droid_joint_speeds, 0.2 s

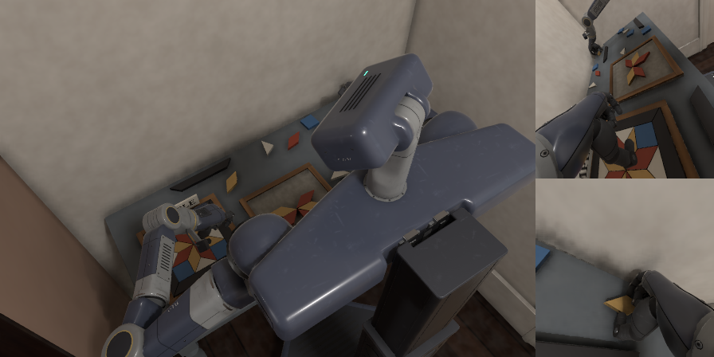R joints 54 56 -70 52 45 -47 10, 624 -444 2, 0 0 -100, 97 -23 0, 21, tips 16 22 106, 17 72 107, 6 43 74, -10 40 66, -21 39 59. L joints 82 71 -102 107 98 -61 -56, 372 223 87, 0 0 -100, -26 97 0, 33, tips 16 -14 108, 16 -80 110, 6 -43 74, -10 -40 66, -22 -39 59. Torso joints 608. Base. Camera -238 335 1133, 54 -25 -81, -52 -85 -8

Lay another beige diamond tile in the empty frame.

[0.01, 0.00, 0.00, 0.01, 0.00, 0.00, 0.00, 0.81, -0.001, 0.009, -0.001, 0.000, -0.013, -0.002, 0.000, 0.000, 0.000, 0.000, 0.000, 0.000, 0.000, 0.000, 0.000, 0.00, 0.00, 0.00, 0.00, 0.00, 0.00, 0.00, 0.66, 0.000, 0.000, 0.000, 0.000, 0.000, 0.000, 0.000, 0.000, 0.000, 0.000, 0.000, 0.000, 0.000, 0.000, 0.000, 0.000, 0.000, 0.000, 0.00]
